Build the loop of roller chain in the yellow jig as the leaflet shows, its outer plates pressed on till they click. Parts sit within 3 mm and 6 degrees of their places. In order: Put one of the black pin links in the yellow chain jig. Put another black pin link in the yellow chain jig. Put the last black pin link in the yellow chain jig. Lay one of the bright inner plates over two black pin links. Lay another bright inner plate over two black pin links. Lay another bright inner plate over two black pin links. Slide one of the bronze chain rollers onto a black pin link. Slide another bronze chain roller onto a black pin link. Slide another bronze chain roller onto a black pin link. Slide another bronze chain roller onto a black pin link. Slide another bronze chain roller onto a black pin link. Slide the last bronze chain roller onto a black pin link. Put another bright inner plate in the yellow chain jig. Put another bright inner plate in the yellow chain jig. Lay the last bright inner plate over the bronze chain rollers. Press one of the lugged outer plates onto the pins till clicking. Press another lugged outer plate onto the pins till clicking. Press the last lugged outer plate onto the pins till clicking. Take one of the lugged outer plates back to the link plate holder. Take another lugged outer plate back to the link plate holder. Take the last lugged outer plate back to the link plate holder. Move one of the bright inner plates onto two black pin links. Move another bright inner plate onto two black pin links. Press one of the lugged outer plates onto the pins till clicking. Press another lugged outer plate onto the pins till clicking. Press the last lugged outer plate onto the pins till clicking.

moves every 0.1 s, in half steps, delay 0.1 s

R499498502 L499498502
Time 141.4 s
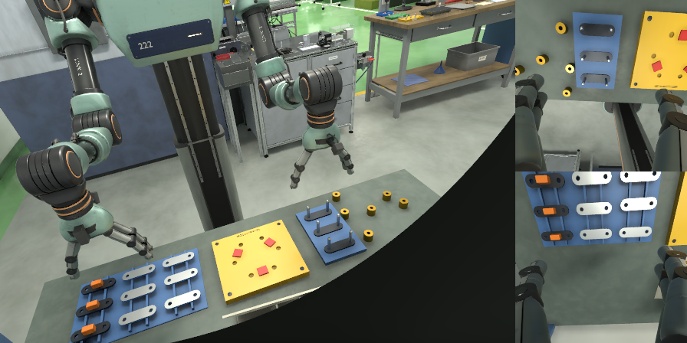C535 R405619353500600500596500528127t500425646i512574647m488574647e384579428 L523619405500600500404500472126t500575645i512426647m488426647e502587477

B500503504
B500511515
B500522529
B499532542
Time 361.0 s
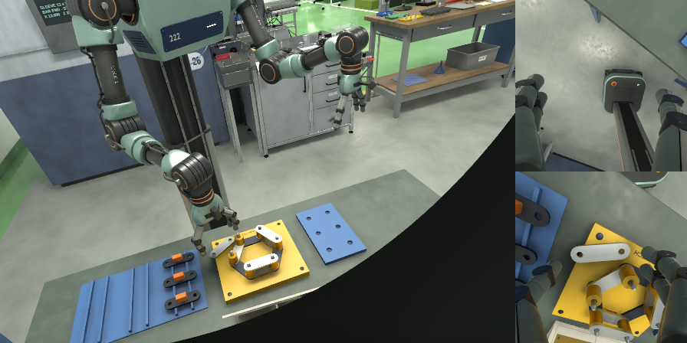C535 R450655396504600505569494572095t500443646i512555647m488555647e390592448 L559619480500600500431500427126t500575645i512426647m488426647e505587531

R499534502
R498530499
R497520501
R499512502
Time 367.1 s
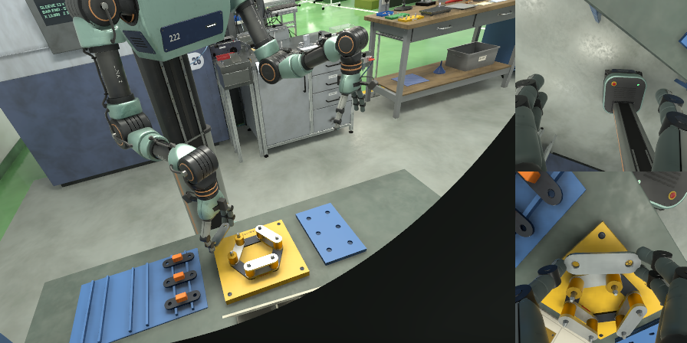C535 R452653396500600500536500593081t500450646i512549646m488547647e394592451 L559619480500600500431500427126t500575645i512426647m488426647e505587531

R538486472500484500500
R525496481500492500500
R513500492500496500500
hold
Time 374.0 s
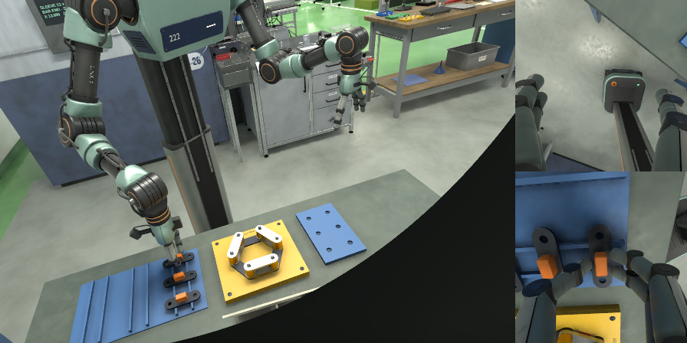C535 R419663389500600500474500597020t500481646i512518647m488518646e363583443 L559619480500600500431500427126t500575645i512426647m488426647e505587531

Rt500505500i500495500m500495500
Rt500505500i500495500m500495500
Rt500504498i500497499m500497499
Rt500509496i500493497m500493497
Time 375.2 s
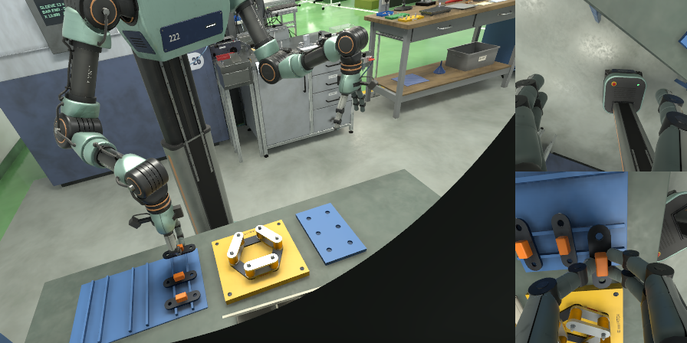C535 R425651387500600500481500598010t500487645i512514647m488513646e365583439 L559619480500600500431500427126t500575645i512426647m488426647e505587531

R599482474500574500500
R599482474500576500500
R596482475500576500500
R586486478500566500500
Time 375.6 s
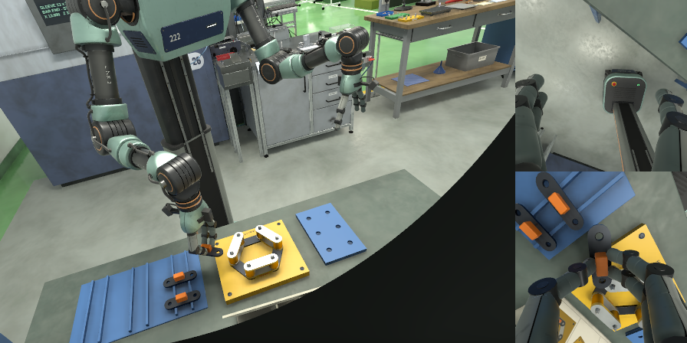C535 R446647381500600500535500594010t500487645i512514647m488513646e389589437 L560619479500600500431500427126t500575645i512426647m488426647e505587531

R574490482497554501500
R554496488497534501500
R533502493
R517502497
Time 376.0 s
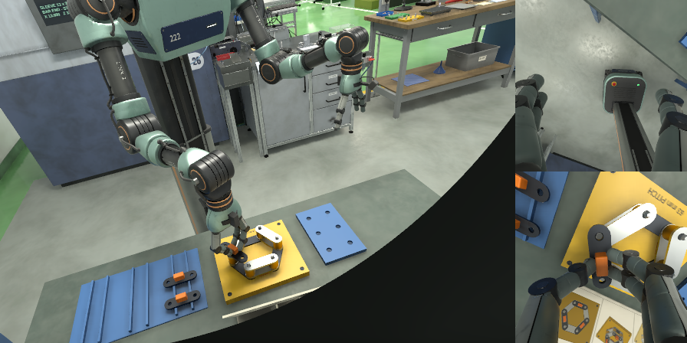C535 R463646377499600500569501572010t500487645i512514647m488513646e407587434 L559619480500600500431500427126t500575645i512426647m488426647e505587531

hold
hold
hold
R496506502501500498500
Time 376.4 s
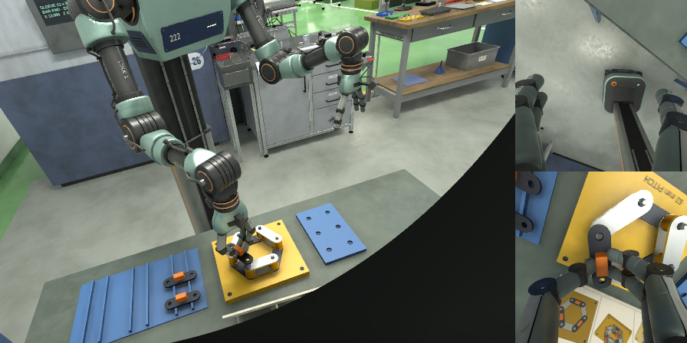C535 R465646376499600500570501571010t500487645i512514647m488513646e410587434 L559619480500600500431500427126t500575645i512426647m488426647e505587531

R496514502
R498516503
R499514502
R499512502
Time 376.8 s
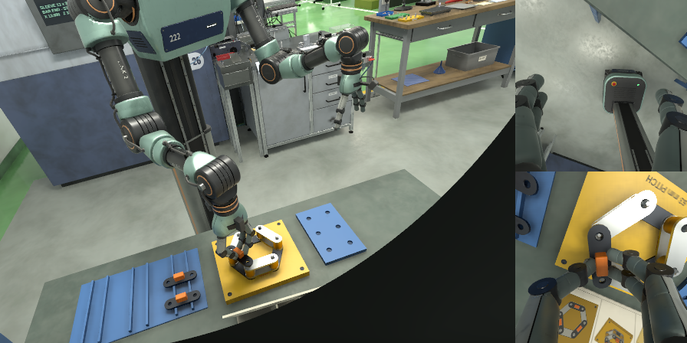C535 R465649376500600500570500571010t500487645i512514647m488513646e409587434 L559619480500600500431500427126t500575645i512426647m488426647e505587531

R499510502
R499510502
R498510503
R498508503
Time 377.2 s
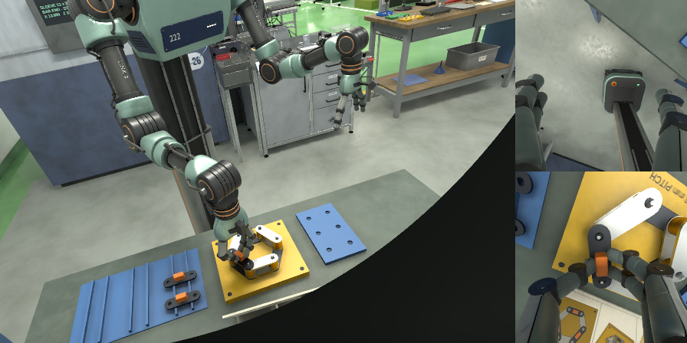C535 R465652376500600500570500571010t500487645i512514647m488513646e410587434 L559619480500600500431500427126t500575645i512426647m488426647e505587531

hold
R498500503
R498494503
hold
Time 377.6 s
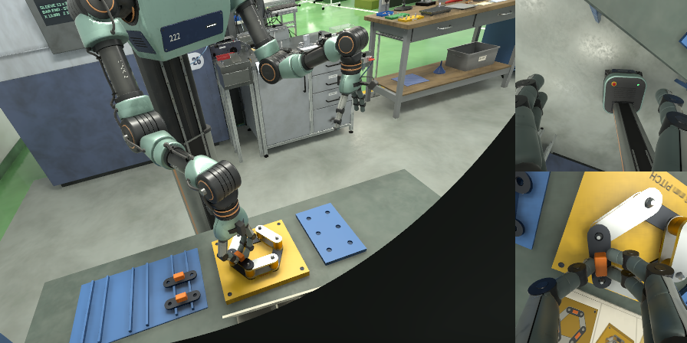C535 R465652376501600500570500571010t500487645i512514647m488513646e410587434 L559619480500600500431500427126t500575645i512426647m488426647e505587531

R498494503
hold
hold
Rt500510496i500489496m500493498
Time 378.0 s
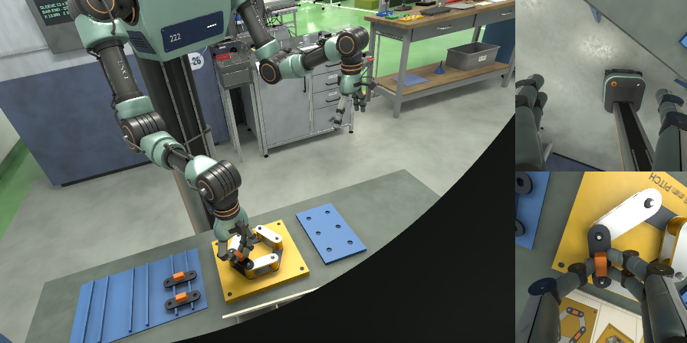C535 R465652376500600500570500571010t500486645i512514647m488513646e410587434 L559619479500600500431500427126t500575645i512426647m488426647e505587531

Rt500504499i500496499m500497499
Rt500499500i500501500m500501500
Rt500498500i500502500m500502500
Rt500497500i500504500m500503500
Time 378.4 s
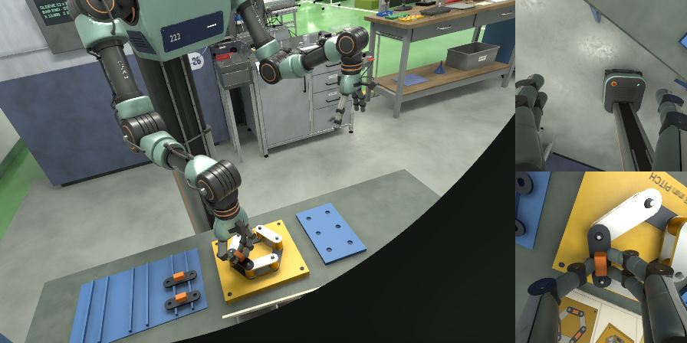C535 R465652376500600500570500571012t500485646i512514647m488513646e410587434 L559619479500600500431500427126t500575645i512426647m488426647e505587531

Rt500496500i500505500m500504500
Rt500492500i500508500m500507500
Rm500507500
hold
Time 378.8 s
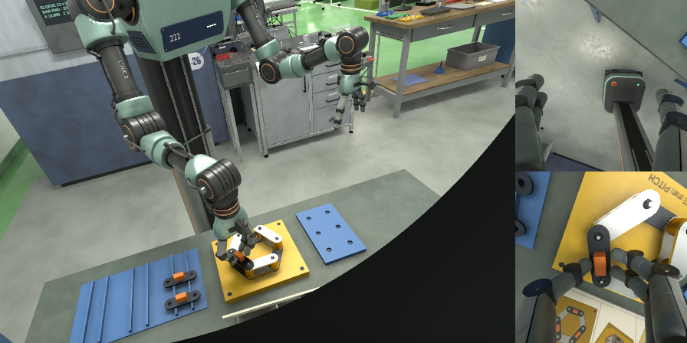C535 R465651377500600500570500571024t500479646i512520647m488519646e410587434 L559619480500600500431500427126t500575645i512426647m488426647e505587531

hold
R497494501
R497478501
R494464498500502500500
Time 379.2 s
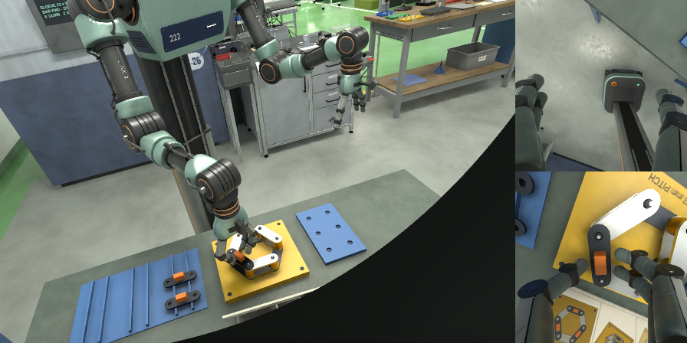C535 R465651376500600500570500571031t500476646i512524647m488523646e410587434 L559619480500600500431500427126t500575645i512426647m488426647e505587531

R478468490500514500500
R461484483500528500500i500499499
R456494480500550500500
R457500481500568500500
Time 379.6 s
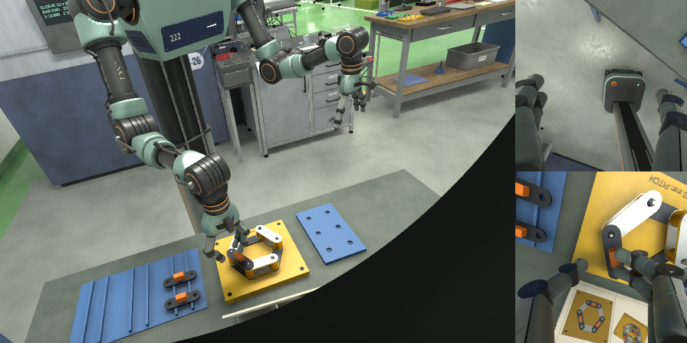C535 R459645374500600500580500560031t500476646i512523647m488523646e405587432 L559619480500600500431500427126t500575645i512426647m488426647e505587531

R459504482500576500500
R459504482500580500500
R459504482500580500500
R459506482500578500500
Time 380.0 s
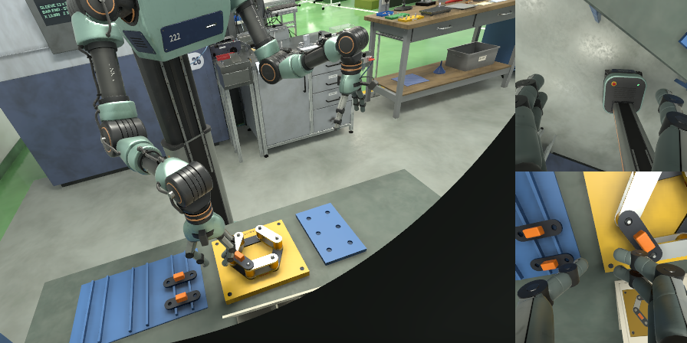C535 R451647369500600500600500506030t500476646i512522646m488523646e398586429 L559619480500600500431500427126t500575645i512426647m488426647e505587531

R457506481500578500500
R459504482500578500500
R459506482500578500500
R459506482500578500500
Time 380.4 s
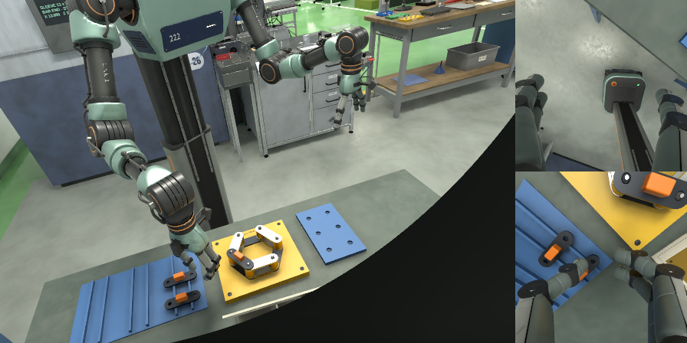C535 R442648365500600500586500449030t500476646i512522646m488523646e391584426 L559619480500600500431500427126t500575645i512426647m488426647e505587531

R461506483498578499500
R461510483498576499500
R459514485500564500500
R462518485500550500500
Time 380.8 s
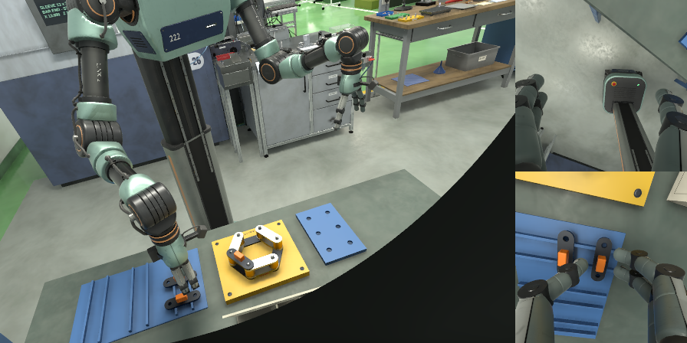C535 R433651361500600500544500410030t500476646i512522646m488523646e384582423 L559619480500600500431500427126t500575645i512426647m488426647e505587531

R473522487500528500500
R483522493500510500500
R494510498
hold
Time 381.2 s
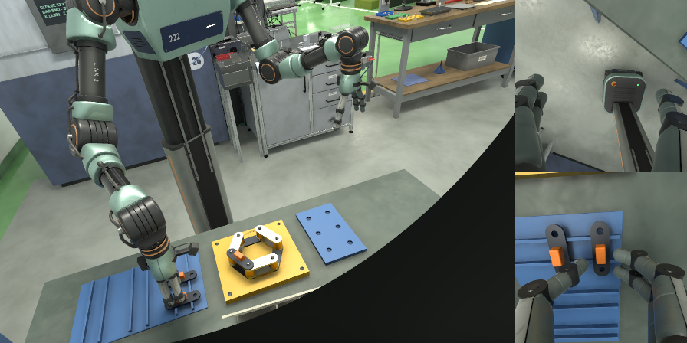C535 R428656358500600501527500404030t500476646i512522646m488523646e382581422 L559619479500600500431500427126t500575645i512426647m488426647e505587531

hold
R498498503
R498502503
R499514502
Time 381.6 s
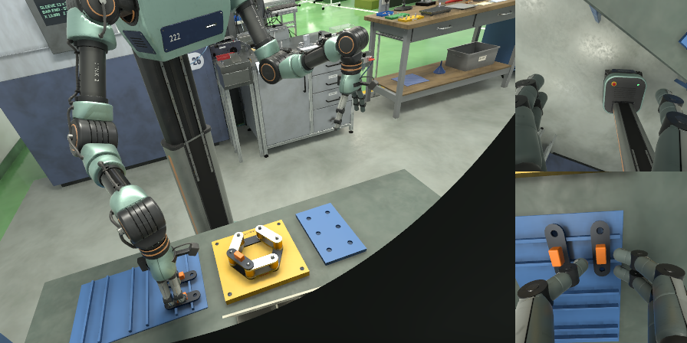C535 R427656358500600500528500404030t500476646i512522646m488523646e382581422 L559619480500600500431500427126t500575645i512426647m488426647e505587531

R501526503
R502530504
R501524503
R498512503
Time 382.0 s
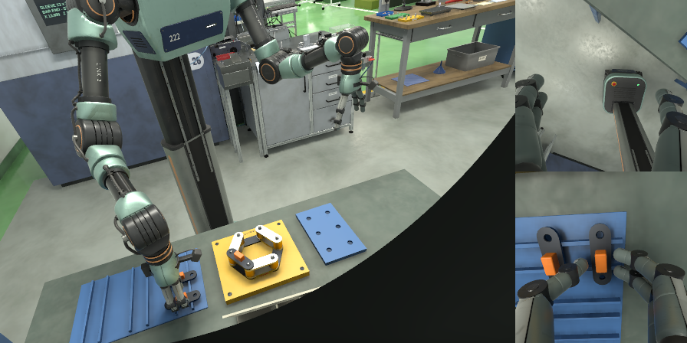C535 R428662358500600500528500404030t500476646i512522646m488523646e385582422 L559619479500600500431500427126t500575645i512426647m488426647e505587531

hold
hold
hold
Rt500506499i500496500m500496500
hold
